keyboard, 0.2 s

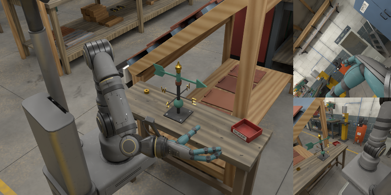R 131 578 589, 90 -13 41, 42 5 -91, 81, tips 13 -10 103, 18 89 104, 3 90 105. Base. Camera 1758, -4 58 81, 100 6 0

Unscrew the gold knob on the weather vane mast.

> d21 r4 w25 i1 q8 j1
